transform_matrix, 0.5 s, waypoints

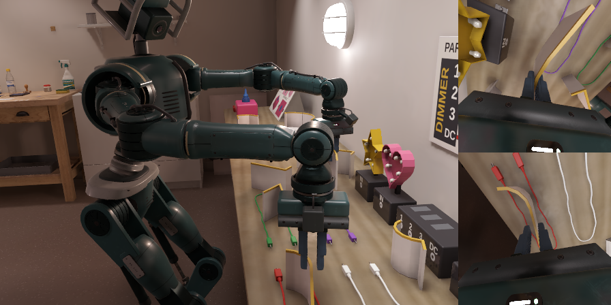R 535 -508 120, 0 0 -100, 100 4 0, 16. L 584 79 124, 0 0 -100, -93 -38 0, 5. Base. Camera 542 -1107 494, -22 93 -28, 97 22 -5
right matrix: -0.038 0.999 0.003 0.535 0.999 0.038 -0.003 -0.508 -0.003 0.003 -1.000 0.120; gripper: 0.016
left matrix: 0.379 -0.925 0.001 0.584 -0.925 -0.379 0.003 0.079 -0.002 -0.002 -1.000 0.124; gripper: 0.005
base: 0.000 0.000 0.000

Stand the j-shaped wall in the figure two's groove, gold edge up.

right matrix: -0.038 0.999 -0.003 0.535 0.999 0.038 -0.008 -0.507 -0.008 -0.003 -1.000 0.081
left matrix: 0.395 -0.919 0.001 0.582 -0.919 -0.394 0.003 0.088 -0.002 -0.002 -1.000 0.183; gripper: 0.007
